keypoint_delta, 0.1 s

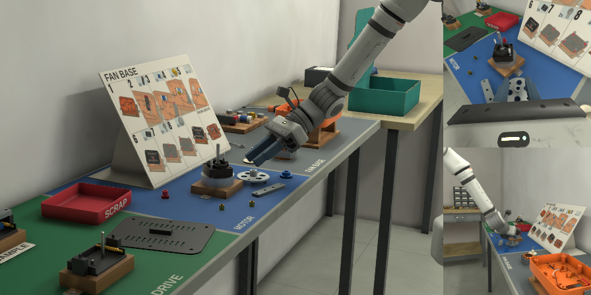R 88 440 1532, -76 57 -31, -38 0 93, 34. Camera 498, 1 26 97, 100 -2 0

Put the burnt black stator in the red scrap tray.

R482460481511499467485499543
